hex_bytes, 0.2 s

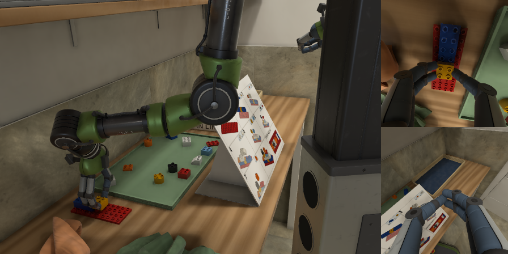R 365 173 1084, -31 56 77, 94 6 34, 0, tips 0 -4 145, 12 4 146, -12 5 146. L -271 504 739, -1 100 -7, 36 7 93, 25, tips 0 22 144, 12 -21 146, -12 -21 146. Base. Camera 544, -2 38 93, 100 4 0

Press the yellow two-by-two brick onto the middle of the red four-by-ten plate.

800800800800800800FFF8008008008008008008008008007FA808851800800800EA2800800800800800800800800800800800800
